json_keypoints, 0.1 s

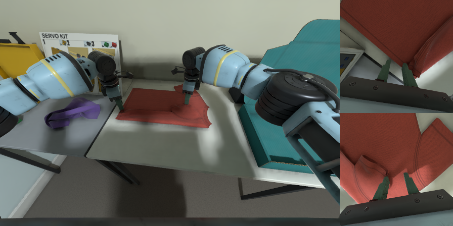R 678 -94 28, 0 0 -100, 95 -31 0, 40. L 634 245 29, 0 1 -100, -92 -40 -1, 32. Base. Head 0 49. Camera 231 0 425, 66 0 -75, 0 -100 0
{"right": {"points": [678.2, -94.3, 147.7, 649.4, -84.7, 27.8, 706.7, -103.2, 27.7]}, "left": {"points": [634.1, 244.3, 148.9, 610.7, 235.3, 28.8, 658.2, 255.7, 29.1]}, "base": [0.0, 0.0, 0.000], "head": [0.000, 0.850]}

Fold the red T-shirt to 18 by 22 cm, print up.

{"right": {"points": [682.0, -94.6, 149.6, 653.3, -85.2, 29.6, 710.7, -103.7, 29.6]}, "left": {"points": [639.3, 246.4, 150.9, 616.2, 237.5, 30.7, 663.6, 257.9, 31.2]}}
